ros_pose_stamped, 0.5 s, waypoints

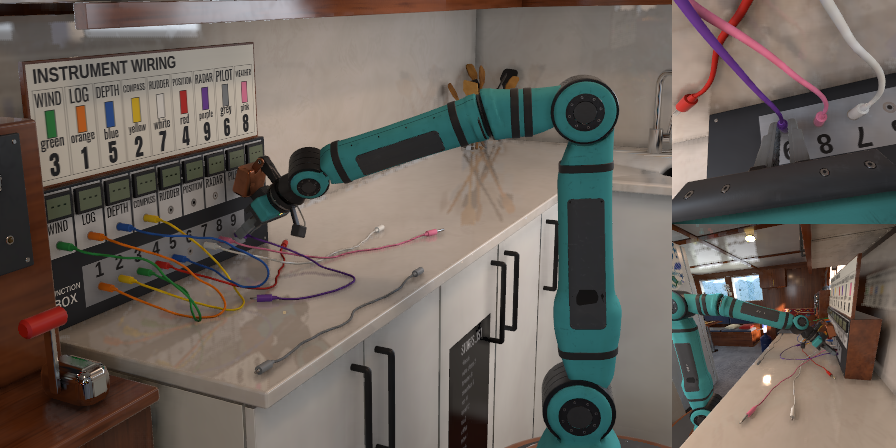R 787 123 61, 76 -5 -64, 6 100 0, 13. Camera -210 1647 541, 44 -86 -25, -89 -45 -2
pose: {position: {x: 0.7874, y: 0.1227, z: 0.0606}, orientation: {x: 0.029, y: 0.906, z: -0.013, w: 0.422}}
gripper: {position: 0.0126}

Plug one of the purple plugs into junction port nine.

pose: {position: {x: 0.7945, y: 0.1226, z: 0.0614}, orientation: {x: 0.028, y: 0.904, z: -0.012, w: 0.425}}
gripper: {position: 0.0002}
